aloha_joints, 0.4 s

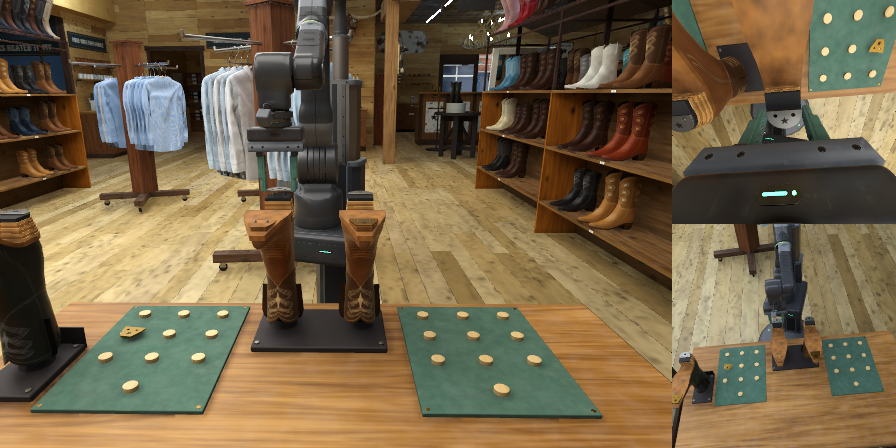R joints -17 14 101 0 65 1, 424 44 1024, -1 0 -100, 28 -96 0, 51. Torso joints 436. Base. Camera 1266 435 1209, -92 -29 -28, -30 95 -1
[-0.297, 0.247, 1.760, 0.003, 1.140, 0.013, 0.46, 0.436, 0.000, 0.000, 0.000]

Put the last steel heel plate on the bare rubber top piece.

[-0.298, 0.258, 1.775, 0.003, 1.113, 0.014, 0.37, 0.436, 0.000, 0.000, 0.000]
